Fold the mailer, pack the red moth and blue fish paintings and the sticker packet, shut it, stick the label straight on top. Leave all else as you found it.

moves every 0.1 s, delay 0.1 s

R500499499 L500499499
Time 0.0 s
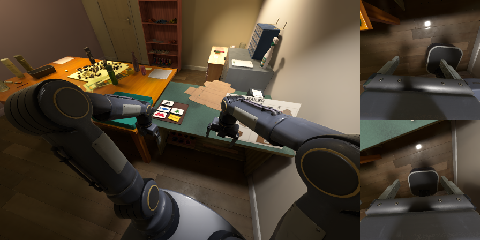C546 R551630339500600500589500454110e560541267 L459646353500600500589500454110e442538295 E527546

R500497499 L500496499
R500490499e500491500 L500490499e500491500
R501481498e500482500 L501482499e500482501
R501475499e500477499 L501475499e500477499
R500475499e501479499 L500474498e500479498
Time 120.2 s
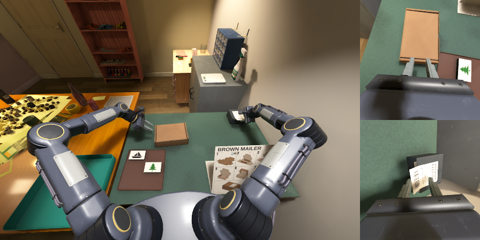C548 R620672412498584554498446584044e607585312 L454662378561579507511500401030e394584305 E494548

hold
R500499499500500500496
hold
R499499499500500500497
hold
R500499499500500500497
hold
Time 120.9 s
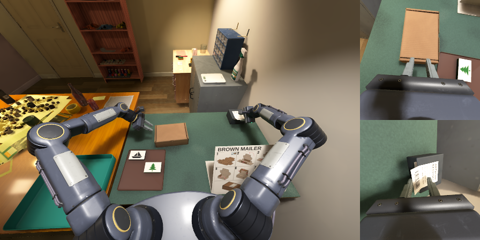C548 R620672412498584554498446584038e607585312 L454662378561579507511500401030e394584305 E494548

R500499499500500500497
hold
R499498499501500499497
hold
R499499499500500500497
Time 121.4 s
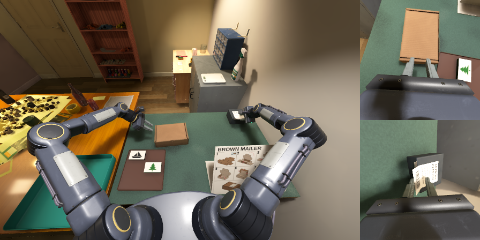C548 R620672412499584555497445584029e607585312 L454662378561579507511500401030e394584305 E494548

hold
R500499499500500500497
hold
R500499499500500500497
R499499499
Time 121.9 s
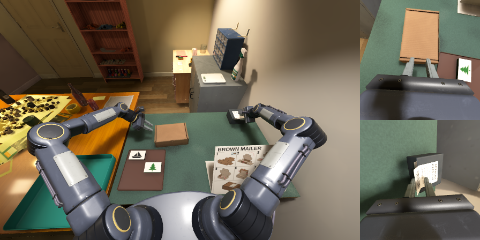C548 R620672412499584555498445584023e607585312 L454662378561579507511500401030e394584305 E494548

R499499499500500500497
hold
R500498499500500500497
hold
R500499499500500500497
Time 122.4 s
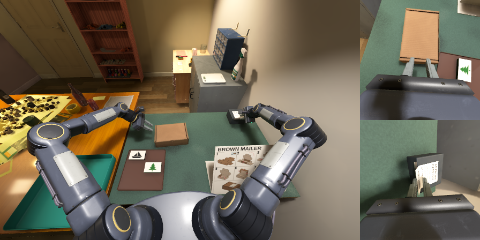C548 R620672412499584554498446584014e607585312 L454662378561579507511500401030e394584305 E494548

hold
R499499499500500500497
hold
R499499499501500500497
hold
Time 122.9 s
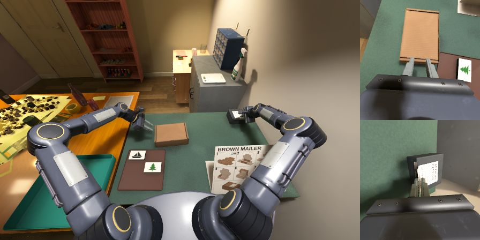C548 R620672412498584554498446584000e607585312 L454662378561579507511500401030e394584305 E494548

R500499498500500500500
hold
hold
R500489500
R499477501
R499466502
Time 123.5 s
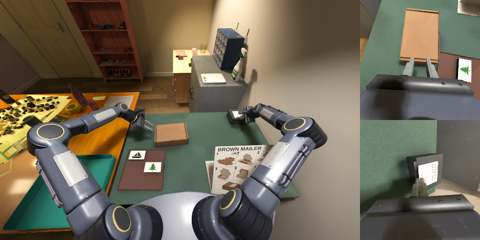C548 R620671412498584554498446584000e606585312 L454662378561579507511500401030e394584305 E494548

R498463502
R492459501499500500500
R483458498498500500500
R467464492496499499500
R455474488494499499500
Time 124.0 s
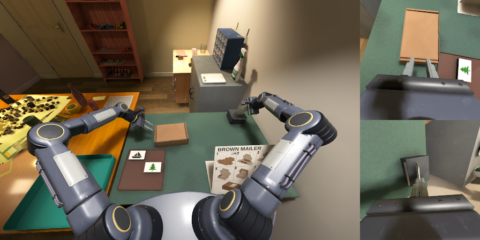C548 R617651413498585553498447585000e602574309 L454662378561579507511500401030e394584305 E494548

R448477486493499500500
R448478485492499500500
R448478484492499500500
R449479484493499500500
R449479485493499500500
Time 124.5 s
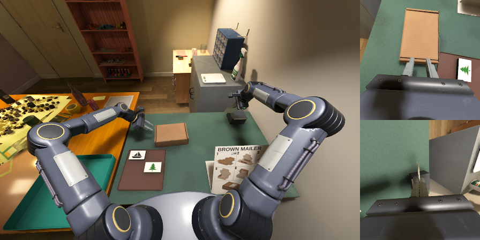C548 R590638406498591542496458591000e590559307 L454662378561579507511500401030e395584305 E494548

R447478485492499499500
R448480484493499499500
R447482485494498500500
R446489485
R446497486500499501500
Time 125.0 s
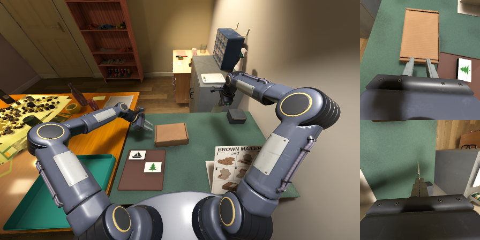C548 R562627398499595530493470595000e578552306 L454662378561579507511500401030e395584305 E494548

R445506486503499501500
R446513487506499501500
R448517488507499501500
R446517488507499501500
R447517488507499501500
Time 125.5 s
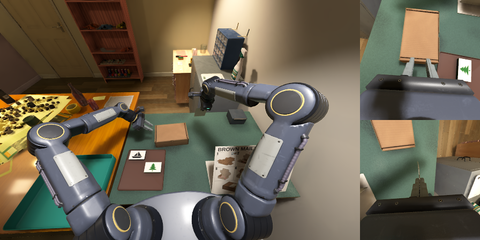C548 R533631391497593536492464593000e568548305 L454662378561579507511500401030e395584305 E494548

R448517488508499501500
R447517487508498501500
R447516487507499501500e465503508
R447517487507499501500
R450516488507499501500
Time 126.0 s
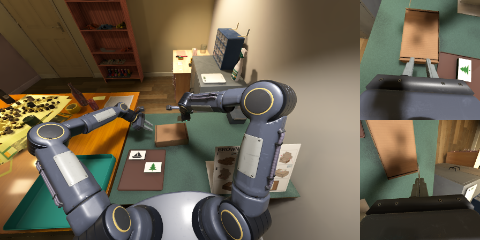C548 R501642385495587549491450586000e547548309 L454662378561579507511500401030e395584306 E494548

R470509492
R490503497
hold
hold
R502498499501500500500
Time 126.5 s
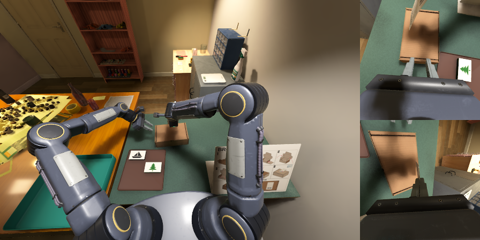C548 R490646383494584554490446584000e540548309 L454662378561579507511500401030e395584305 E494548

hold
R500504498
R499512498
R499518497
R501519496
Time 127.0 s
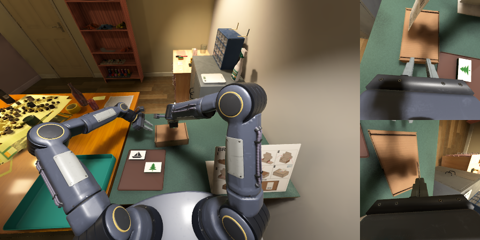C548 R490649382494584554490445583000e537549310 L454662378561579507511500401030e395584305 E494548

R501519494
R502518491
R502517489 L509501502
R502516488 L524503506
R502517488 L535504510
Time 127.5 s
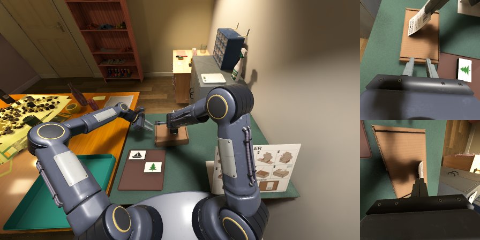C548 R490659378494584554490445583000e531551310 L457662379561579507511500401030e397585308 E494548

R502516489 L537504511500499500500
R502518490 L538505511
R502519493 L537505511
R502515495 L537506510
L536510509
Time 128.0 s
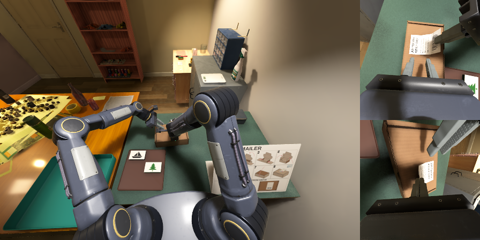C548 R491668374494584554490445583000e523553310 L475665385561579507512500401030e406588316 E494548

L532515506
R500499499 L525518503
L515517501
L506514500
R500499499500500500516 L502510499
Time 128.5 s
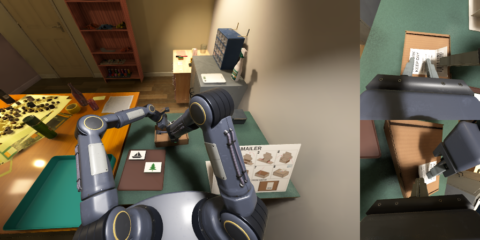C548 R491670373494584554490445583000e522554310 L489673388561579507512500401030e416593323 E494548

hold
L500504499500500500500
hold
hold
hold
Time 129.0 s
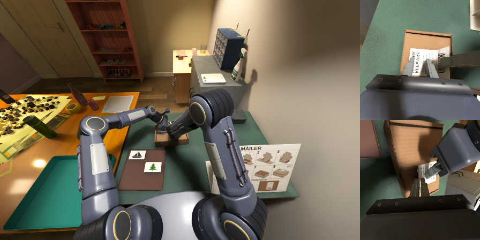C548 R491670374494584554490446583012e522555311 L490675388562578507512499401030e416595324 E494548

hold
hold
hold
hold
hold
hold
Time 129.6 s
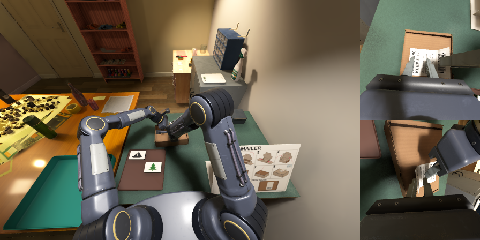C548 R491670374494584554490445583016e522554310 L490675388561579507512500401030e416595324 E494548

R502500500
R503500500
hold
R501500499
hold
hold
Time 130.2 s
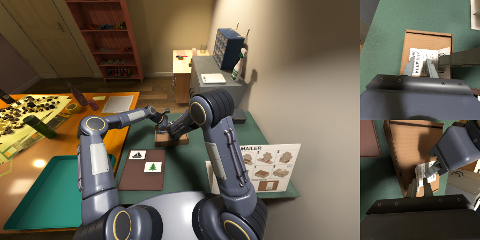C548 R491670374494584554490446583016e522554311 L490675388561579508512500401030e416595324 E494548

R501498494
R502497489
R502497487
R503497487
R506494486
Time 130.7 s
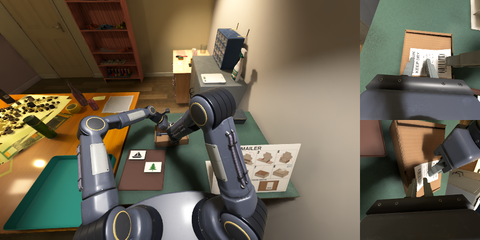C548 R492669370494584554490445583016e522553309 L490675388561579508512500401030e416595324 E494548

R511491486
R519486488
R526484493499500500500
R536485499495500500500
R543489505492500499540 L501501498
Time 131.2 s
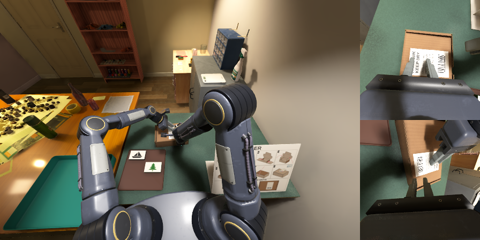C548 R503662364494585552490448585016e533545303 L490675388561578508512500401030e416595324 E494548

R547490509490500499540 L501494492
R547491510490500499540 L502486484
R548490509490499499540 L503486477
R548490509489499498540 L503494472
R547491510489500498540 L502502476
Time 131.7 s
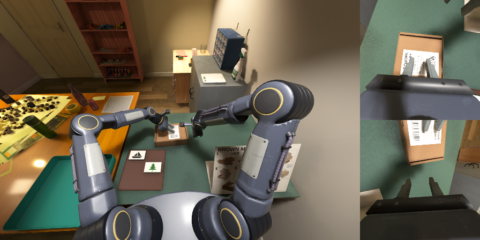C548 R526658369496593537489463592055e558545305 L491671381561579507512500401030e413589321 E494548

R544492509490500499540 L502507482
R528495505494499500533 L501511490
R509498501 L500511496
L499507499
R500499499
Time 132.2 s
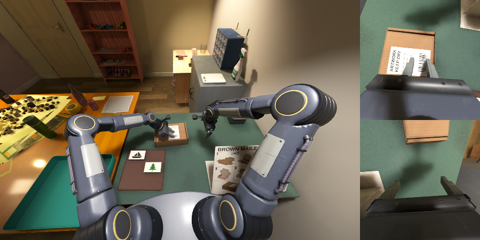C548 R541655372496597525489474596110e573548304 L491675374561579507512500401030e411588319 E494548

hold
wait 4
R499499499
R498499499
hold
hold
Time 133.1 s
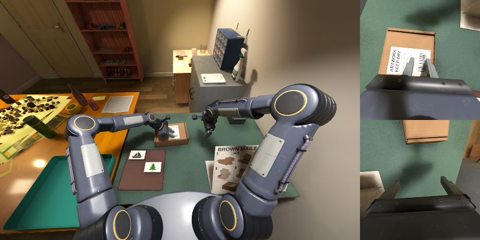C548 R541655372496597526488474596110e572548304 L491675375561579507512500401030e411589319 E494548

hold
L489483498500500502540
L477466496500499504540
L466468493501499509540
L457481490502499514540
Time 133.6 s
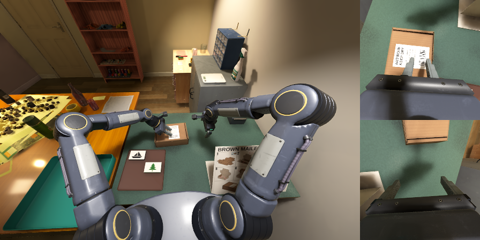C548 R541655372497597526488474596110e572548304 L485666374558581508513501401034e409582315 E494548

L452488490502499517540
L452490490502499518540
L453490490502499518539
L451490490502498518500
L451490490502498517500
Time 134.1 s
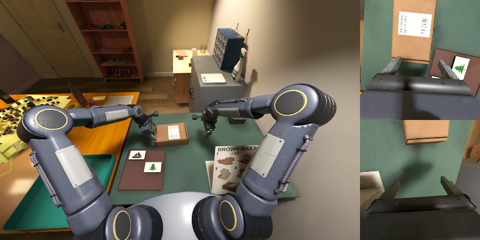C548 R541655372497597526488474596110e572548304 L459660369530595513513509401106e410564304 E494548

L450490490502499518500
L451489490502499518500
L455490490502499516500
L472493494501499510500
L491497498
